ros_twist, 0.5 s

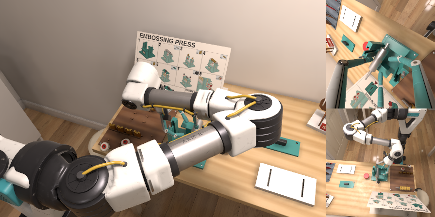R 458 -265 120, 16 -42 -89, 3 91 -42, 54, tips 0 -34 199, 29 17 199, -29 17 200. Base. Camera -126 -468 936, 59 30 -75, 35 -93 -9

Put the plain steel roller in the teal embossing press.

twist: {linear: {x: -0.001, y: -0.001, z: -0.005}, angular: {x: 0.00, y: 0.00, z: 0.00}}
gripper: {position: 0.054}
thumb: {thumb_x: 0.000, thumb_y: 0.000, thumb_z: 0.000}
index: {index_x: 0.000, index_y: 0.000, index_z: 0.000}
middle: {middle_x: 0.000, middle_y: 0.000, middle_z: 0.000}
cmd_vel: {linear: {x: 0.000, y: 0.000}, angular: {z: 0.000}}
